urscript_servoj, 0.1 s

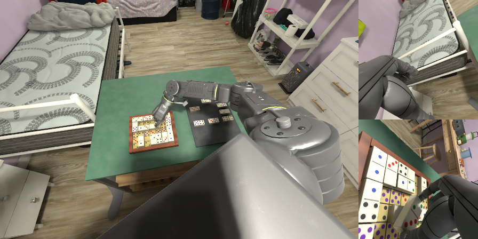R joints 45 45 -67 79 105 -60 -115, 496 -179 800, 33 18 -93, -50 86 -1, 37, tips 13 6 104, 12 74 105, 6 38 53, -9 36 47, -18 35 43. L joints -55 89 75 126 80 -76 36, 434 364 1135, 0 0 -100, -100 0 0, 81, tips 13 10 103, 18 -89 104, 3 -90 105, -11 -90 102, -24 -88 86. Torso joints 760. Base. Head -35 57. Camera 111 -40 1417, 45 -31 -84, -57 -82 0
servoj([0.7889, 0.7876, -1.1629, 1.3704, 1.8351, -1.0488, -1.9988]) # right
rq_move(137) # right
set_thumb([0.013, 0.006, 0.104]) # right
set_index([0.012, 0.074, 0.105]) # right
set_middle([0.006, 0.038, 0.053]) # right
set_ring([-0.009, 0.036, 0.047]) # right
set_little([-0.018, 0.035, 0.043]) # right
servoj([-0.9651, 1.5520, 1.3032, 2.1912, 1.3888, -1.3217, 0.6245]) # left
rq_move(0) # left
set_thumb([0.013, 0.010, 0.103]) # left
set_index([0.018, -0.089, 0.104]) # left
set_middle([0.003, -0.090, 0.105]) # left
set_ring([-0.011, -0.090, 0.102]) # left
set_little([-0.024, -0.088, 0.086]) # left
set_torso([0.760])
set_base([0.000, 0.000, 0.0000])
set_head([-0.6055, 0.9927])

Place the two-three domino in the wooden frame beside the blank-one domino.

servoj([0.8579, 0.5808, -1.2199, 1.2657, 1.7881, -1.2049, -2.1225]) # right
rq_move(185) # right
set_thumb([0.013, 0.020, 0.104]) # right
set_index([0.013, 0.061, 0.104]) # right
set_middle([0.006, 0.037, 0.054]) # right
set_little([-0.018, 0.034, 0.043]) # right
servoj([-0.9649, 1.5507, 1.3034, 2.1914, 1.3896, -1.3214, 0.6236]) # left
set_base([0.000, 0.000, 0.0004])
